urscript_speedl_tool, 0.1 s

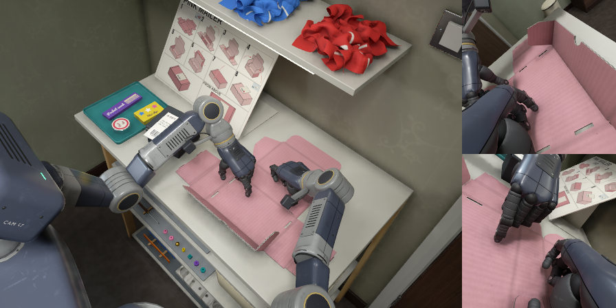R 180 913 657, -8 99 15, -49 -17 85, 30, tips 16 16 107, 16 78 108, 6 43 74, -10 40 66, -22 39 60. L 51 908 669, 1 100 1, -76 0 65, 49, tips 16 -4 124, 14 -92 125, 6 -43 74, -10 -40 65, -21 -40 58. Base. Camera 925, 3 76 65, 100 -4 0

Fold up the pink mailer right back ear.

speedl(in_tool([-0.005, -0.010, -0.053, 0.00, 0.00, 0.00]), a=5) # right
rq_move(175) # right
set_thumb([0.000, 0.000, 0.000]) # right
set_index([0.000, 0.000, 0.000]) # right
set_middle([0.000, 0.000, 0.000]) # right
set_ring([0.000, 0.000, 0.000]) # right
set_little([0.000, 0.000, 0.000]) # right
speedl(in_tool([0.000, 0.000, 0.000, 0.00, 0.00, 0.00]), a=5) # left
rq_move(128) # left
set_thumb([0.000, 0.000, 0.000]) # left
set_index([0.000, 0.000, 0.000]) # left
set_middle([0.000, 0.000, 0.000]) # left
set_ring([0.000, 0.000, 0.000]) # left
set_little([0.000, 0.000, 0.000]) # left
set_base([0.000, 0.000, 0.00])
